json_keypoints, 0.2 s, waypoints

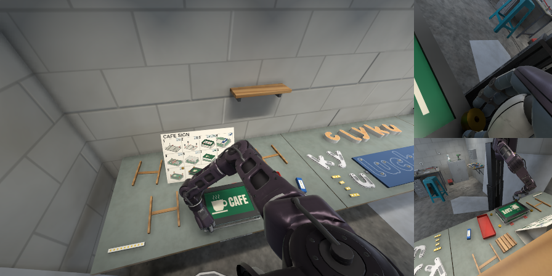R 323 -145 898, 0 0 -100, -98 -20 0, 27, tips 13 19 104, 21 59 105, 4 58 105, -8 34 49, -18 33 45. Base. Head -28 42. Camera 126 -41 1607, 66 -35 -67, -47 -89 0
{"arm": {"points": [323.2, -144.7, 1018.3, 345.7, -140.0, 898.3, 300.1, -149.5, 898.4], "thumb": [13.4, 19.3, 104.2], "index": [20.5, 58.9, 105.3], "middle": [4.4, 58.0, 105.4], "ring": [-7.9, 34.4, 49.0], "little": [-17.9, 33.3, 44.8]}, "base": [0.0, 0.0, 0.000], "head": [-0.484, 0.732]}

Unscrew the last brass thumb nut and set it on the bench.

{"arm": {"points": [323.3, -145.5, 1018.8, 345.3, -151.7, 898.8, 300.6, -139.0, 898.9], "thumb": [13.9, 19.6, 104.1], "index": [19.5, 58.9, 105.3], "middle": [5.4, 58.6, 105.4], "ring": [-8.0, 33.8, 52.5], "little": [-17.8, 32.6, 47.7]}, "base": [0.0, -0.1, 0.000]}
